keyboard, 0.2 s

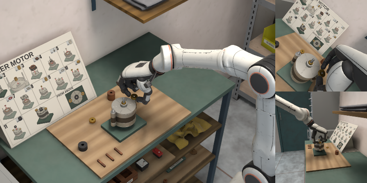R 7 1202 1292, -1 100 1, -80 -2 60, 13, tips 25 42 155, 25 92 156, 9 61 105, -14 57 94, -30 55 85. Camera 1325, 1 67 74, 100 -2 0

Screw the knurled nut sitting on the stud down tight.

> d1 w1 x2 index 0 -2 0
